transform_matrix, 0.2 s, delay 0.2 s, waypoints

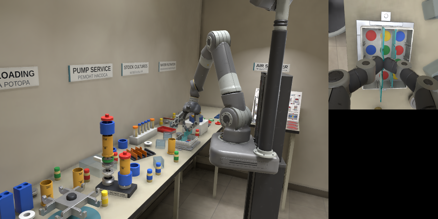R 324 -350 125, 13 15 -98, 96 -25 9, 0, tips 0 -11 175, 30 97 176, 0 8 177, -30 97 176. Base. Camera 139 1222 595, 21 -95 -22, -97 -22 3
matrix: 0.229 0.964 0.133 0.324 0.957 -0.248 0.150 -0.350 0.178 0.093 -0.980 0.125; gripper: 0.000; thumb: 0.000 -0.011 0.175; index: 0.030 0.097 0.176; middle: 0.000 0.008 0.177; ring: -0.030 0.097 0.176
base: 0.000 0.000 0.000

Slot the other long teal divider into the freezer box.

matrix: 0.226 0.965 0.132 0.320 0.959 -0.244 0.144 -0.352 0.172 0.094 -0.981 0.119; thumb: 0.000 0.003 0.168; index: 0.030 0.098 0.175; middle: 0.000 -0.014 0.165; ring: -0.030 0.098 0.175
